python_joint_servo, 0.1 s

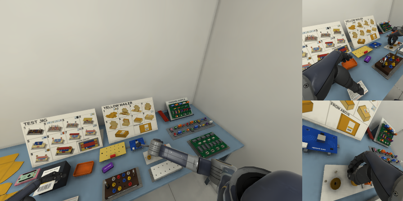R joints 50 43 -95 90 6 -77 79, 512 -204 22, 0 0 -100, 87 -50 0, 10, tips 15 34 124, 24 60 125, 6 59 125, -10 40 66, -21 39 59. L joints 100 38 -76 95 90 -77 -27, 412 303 147, 0 -56 -83, -94 29 -19, 96, tips 15 12 123, 21 -106 124, 4 -106 125, -13 -107 122, -28 -104 102. Torso joints 651. Base. Camera 117 -30 714, 80 -30 -53, -35 -94 0
right.servo_j([0.868, 0.749, -1.662, 1.572, 0.108, -1.352, 1.381])
right.gripper.move(0.010)
right.move_thumb(0.015, 0.034, 0.124)
right.move_index(0.024, 0.060, 0.125)
right.move_middle(0.006, 0.059, 0.125)
right.move_ring(-0.010, 0.040, 0.066)
right.move_little(-0.021, 0.039, 0.059)
left.servo_j([1.746, 0.667, -1.335, 1.651, 1.562, -1.344, -0.472])
left.gripper.move(0.096)
left.move_thumb(0.015, 0.012, 0.123)
left.move_index(0.021, -0.106, 0.124)
left.move_middle(0.004, -0.106, 0.125)
left.move_ring(-0.013, -0.107, 0.122)
left.move_little(-0.028, -0.104, 0.102)
torso.move(0.651)
base.move(0.000, 0.000, 0.000)

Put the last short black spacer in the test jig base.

right.gripper.move(0.000)
right.move_thumb(0.016, 0.044, 0.121)
right.move_index(0.023, 0.055, 0.124)
right.move_middle(0.006, 0.055, 0.123)
right.move_ring(-0.010, 0.040, 0.063)
right.move_little(-0.020, 0.040, 0.056)
